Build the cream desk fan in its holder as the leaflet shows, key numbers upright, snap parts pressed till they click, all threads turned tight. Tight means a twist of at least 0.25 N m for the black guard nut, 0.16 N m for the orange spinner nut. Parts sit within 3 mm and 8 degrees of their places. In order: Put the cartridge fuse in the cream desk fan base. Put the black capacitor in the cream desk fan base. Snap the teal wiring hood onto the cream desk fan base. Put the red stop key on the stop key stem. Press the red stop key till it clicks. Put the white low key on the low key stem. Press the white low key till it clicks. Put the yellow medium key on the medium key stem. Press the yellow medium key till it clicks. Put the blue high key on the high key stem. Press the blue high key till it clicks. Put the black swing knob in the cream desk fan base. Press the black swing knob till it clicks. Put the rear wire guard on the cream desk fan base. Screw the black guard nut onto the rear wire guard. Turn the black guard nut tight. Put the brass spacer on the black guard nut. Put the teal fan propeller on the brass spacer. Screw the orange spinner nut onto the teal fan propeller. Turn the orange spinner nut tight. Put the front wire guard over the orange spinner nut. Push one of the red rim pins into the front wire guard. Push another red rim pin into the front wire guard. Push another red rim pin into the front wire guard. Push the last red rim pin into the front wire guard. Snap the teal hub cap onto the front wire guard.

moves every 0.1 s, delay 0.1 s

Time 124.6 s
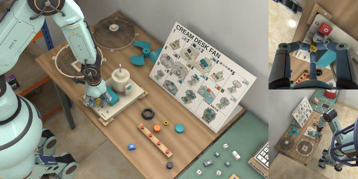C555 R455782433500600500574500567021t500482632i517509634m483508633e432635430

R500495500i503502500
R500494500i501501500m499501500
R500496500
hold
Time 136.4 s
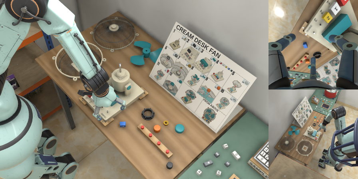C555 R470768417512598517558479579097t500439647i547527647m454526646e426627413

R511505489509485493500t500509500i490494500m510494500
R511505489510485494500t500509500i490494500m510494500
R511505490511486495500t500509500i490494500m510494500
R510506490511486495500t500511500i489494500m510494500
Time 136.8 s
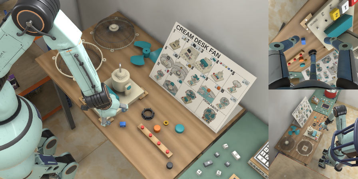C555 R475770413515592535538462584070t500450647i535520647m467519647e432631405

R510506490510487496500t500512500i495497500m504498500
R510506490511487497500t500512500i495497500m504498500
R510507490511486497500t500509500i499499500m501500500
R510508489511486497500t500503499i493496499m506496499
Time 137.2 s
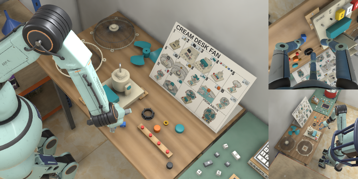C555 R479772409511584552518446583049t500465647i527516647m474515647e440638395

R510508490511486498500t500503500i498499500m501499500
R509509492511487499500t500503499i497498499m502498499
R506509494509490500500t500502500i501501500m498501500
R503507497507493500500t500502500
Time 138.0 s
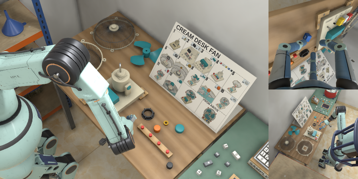C555 R483777405496571571496429571042t500470646i525514646m475514646e450656383

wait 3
Rt500503501i502501500
Rt500504500
Rt500509496
Rt500509496
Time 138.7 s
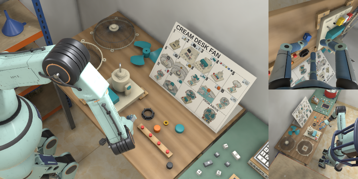C555 R483777405496571571496429571041t500474647i526515646m475514646e450656383

Rt500509496
Rt500509495
Rt500509495
Rt500508495
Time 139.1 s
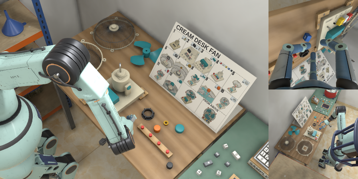C555 R483777405496571571496429571033t500486640i526516646m475514646e450656383

Rt500508495
Rt500507495
Rt500506496
Rt500505497
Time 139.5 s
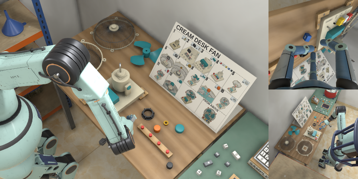C555 R483777405496571571496429571027t500496634i526516646m475514646e450656383

R500501500t500506497
R501505500t500506497
R502509501t500506497
R501514501t500505497
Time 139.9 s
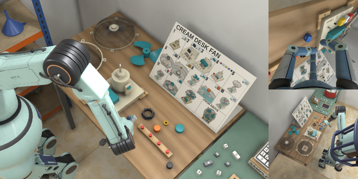C555 R483779405496571571496429571026t500503630i526516646m475514646e451657383

R500516500t500508492
R500516500t500507494
R500515500t500507494
R500514500t500506494
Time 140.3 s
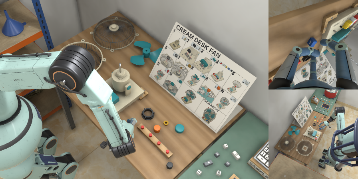C555 R483785405496571571496429570032t500512623i526516646m475514646e453662382

R500511500t500506493
R500508500t500506493
R500505500t500506493
R500503500t500506493
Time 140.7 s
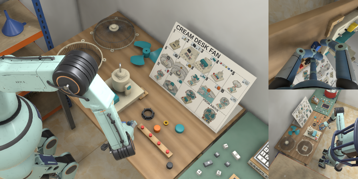C555 R483790405496571571496429571037t500520615i526516646m475514646e455666381

R500502500t500505493
R500502500
Rt500502497
R500501500t500501497
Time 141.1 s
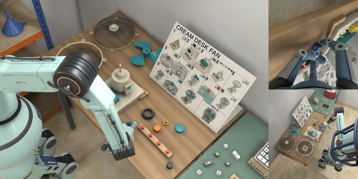C555 R483791405496571571496429571041t500526607i526516646m475514646e455667381

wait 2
Rt500500498
hold
Rt500501497
Ri497498501m503499501
Rt500501497
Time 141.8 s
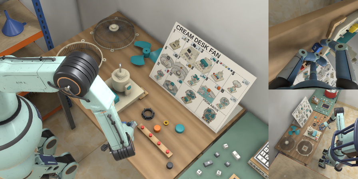C555 R483791405496571571496429571042t500527602i526516646m475514646e455667381

Ri494496498m506497498
Rt500500499i494496498m506496498
Rt500500501i494496498m506496498
Ri494497498m506496498
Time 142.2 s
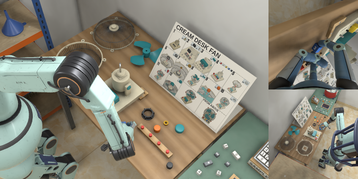C555 R483791405496571571496429571034t500528600i521512646m480512645e455667381

Rt500501502i494497497m506497497
hold
Ri494498498
hold
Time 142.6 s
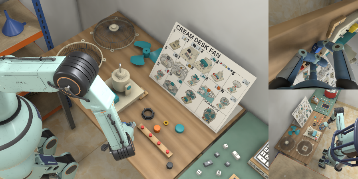C555 R483791405496571571496429571031t500528602i519510645m482509644e455667381

hold
R500499500
R500497499
R500493499
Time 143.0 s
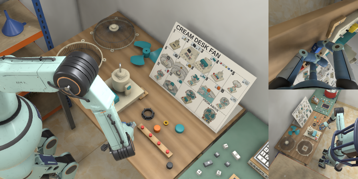C555 R483791405496571571496429571031t500529602i519510645m482509644e455667381

R500491500
hold
hold
R500500500
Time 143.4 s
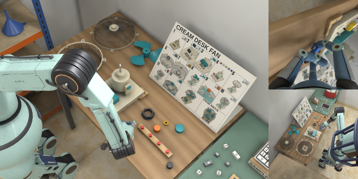C555 R483788405496571571496429571031t500529602i519509645m482508644e454665381

hold
R500499500
R500493501
R500488501
R500487501
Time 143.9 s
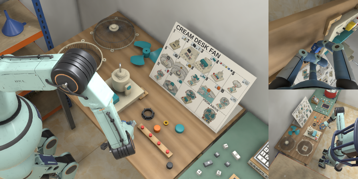C555 R483787405496571571496429571031t500529602i519509645m482508644e454664381

R500488500499499500500
R500490500493498499500
R501492500487496499500
R500493500484495499500
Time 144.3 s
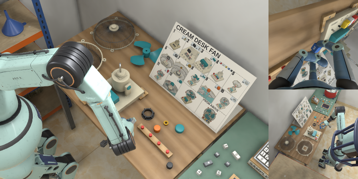C555 R483782405496574567495432574031t500529602i519509645m482508644e452658384

R501494499484495499500
R501495499483494498500
R500495500483494498500
R500496501484495497500
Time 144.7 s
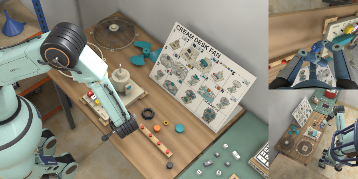C555 R484779404493588547486452587031t500529602i519509645m482508644e448649393

R500496501484495497500
R500496500483495497500
R500497500483495496500
R500498501484495496500
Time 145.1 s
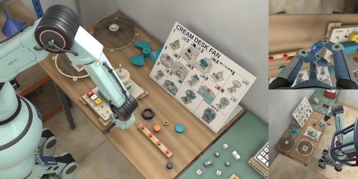C555 R484778403495597524478476594031t500529602i519509645m482508644e444643402

R500498502484494496500
R500497502484495495500
R499498501484495495500
R499499501483495495500
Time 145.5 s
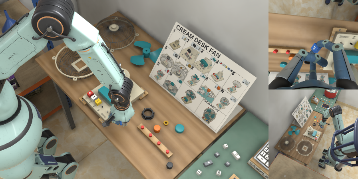C555 R484777403500600500469500595031t500529602i519509645m482508644e440639410

R498500501484495495500
R499500502485495494500
R498500501484495494500
R498501501484495494500
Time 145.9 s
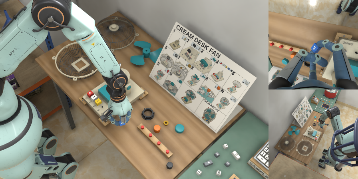C555 R483777403510597477463525589031t500529602i519509645m482508644e438638418

R499501501485495493500
R499502500485495492500
R499502500484495492500
R499502500485495492500
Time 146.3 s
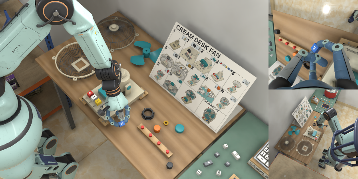C555 R483777402522587457460549578031t500529602i519509645m482508644e439641427

R499503500485495492500
R498504500485495491500
R498506501486495491500
R499509501492497495500
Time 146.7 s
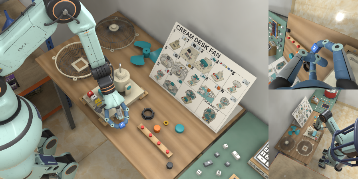C555 R483778402536572441462569561031t500529602i519509645m482508644e441648436

R500513500497499498500
R500513499
R500511500
R500509500
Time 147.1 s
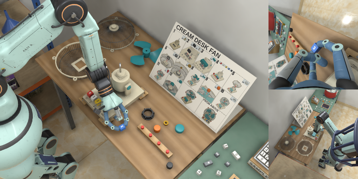C555 R483782402541566437464575555031t500529602i519509645m482508644e444655440

R500507500
R500504500
hold
hold
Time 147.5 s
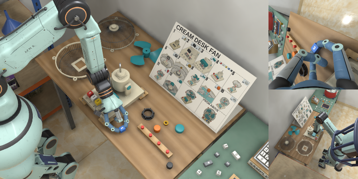C555 R483785402541566437464575555031t500529602i519509645m482508644e446658441

R499500500
hold
R500501500
R501502500
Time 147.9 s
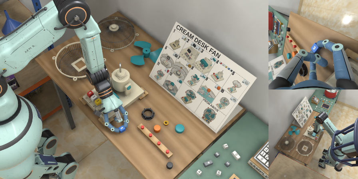C555 R483785402541566437464575555031t500529602i519509645m482508644e446658441

R500503500
hold
R500502500
R500503500
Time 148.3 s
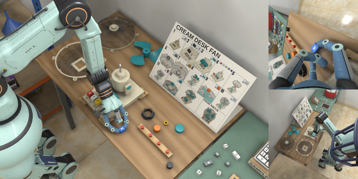C555 R483786402541566437464575555031t500529602i519509645m482508644e446659441

hold
R500502500
R500502500
R500502500
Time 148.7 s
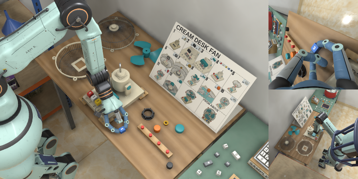C555 R483788402541566437464575555031t500529602i519509645m482508644e447660441

R500502500
R500503500
R500503500
R500499500
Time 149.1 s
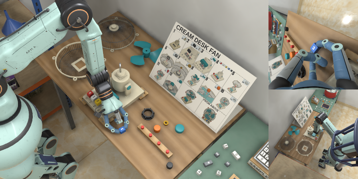C555 R483788402541566437464575555030t500529602i518507644m482507644e447660441

hold
hold
hold
hold
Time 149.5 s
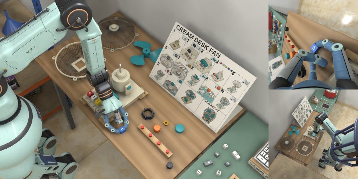C555 R483788402541566437464575555030t500529602i518508644m482507644e447660441

hold
Ri503502499m497502499
hold
hold
Ri503502499m497502499
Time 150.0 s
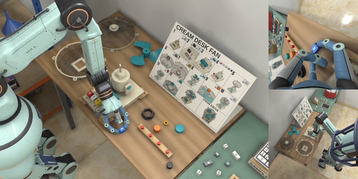C555 R483788402541566437464575555033t500529602i521509644m479509643e447660441

Ri505504502m495504502
Ri505504502m496504502
Ri502503502m498503502
Ri501503502m499502502
Ri501505502m500502502
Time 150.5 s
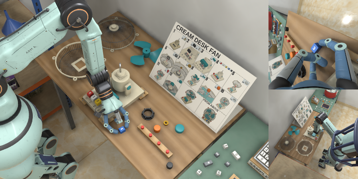C555 R483788402541566437464575555040t500529602i524512645m475513645e447660441

Ri502506501m500504501
Ri503508502m499505502
Ri504508502m497506502
R500500499m496507502
R500493499
R500485500501500501500
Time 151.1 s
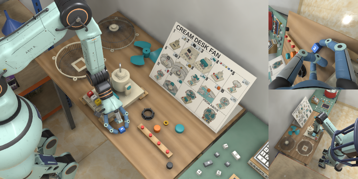C555 R483787402541566437464575555042t500529602i525515646m475515646e447660441

R500482500504500502500i500497499m500497499
R500485500508500505500
R501491499508500506500i498496499
R501496499m501499500
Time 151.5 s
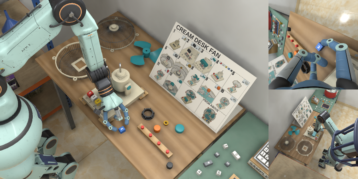C555 R483781402539571441461570560046t500529602i527517646m473516647e443651437

hold
hold
R500497500504500503500
R501493499510500506500
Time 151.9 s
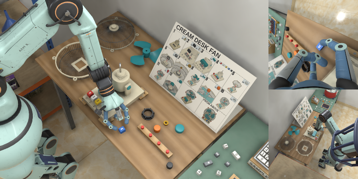C555 R483780402537574444459567562044t500529602i526515646m474515646e442648435

R501491499513500508500
R500491499514500509500
R501490499514500509500
R501490499514500509500
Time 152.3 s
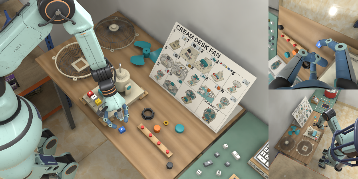C555 R483777402527586457453551572044t500529602i526515646m474515646e438640427

R501491499513500508500
R502492498512500508500
R502492498512500508500
R501492499513500509500
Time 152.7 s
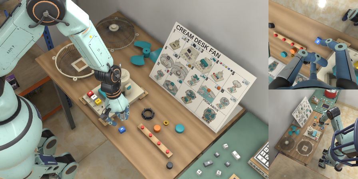C555 R483773402516596475448530580044t500529602i526515646m474515646e435635419

R501492499514500509500
R500492499515499509500
R500494500512499507500
R501497501
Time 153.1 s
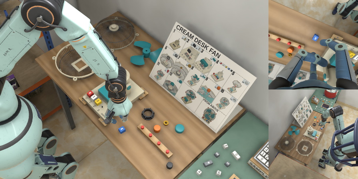C555 R483770402503600495446506584044t500529602i526515646m474515646e435633411

hold
hold
hold
Rt500497506i503501501m498501501
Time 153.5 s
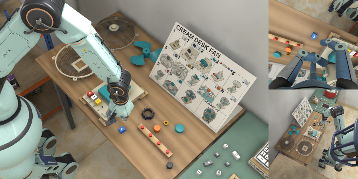C555 R483769402500600500445500584044t500529602i526515646m474515646e435634410

Rt500484526i513507504m487507504
Rt500438548i527515504m471516504
Rt500407539i538522500m466519501
Rt500419516i529517497m469518496
